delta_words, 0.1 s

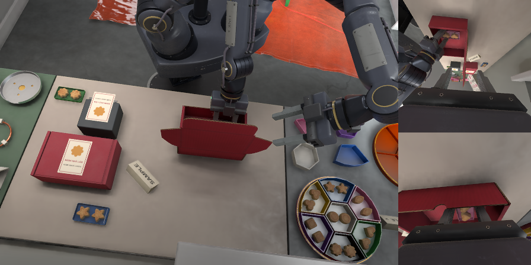R 139 778 393, -4 93 -36, 100 0 -9, 47. L 235 558 277, -71 71 7, -9 0 -100, 60. Base. Camera 811, 7 90 42, 100 -7 0

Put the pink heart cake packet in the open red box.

R down 12 tipaway 0 open 15 L right 0 tipaway 0 B500500500
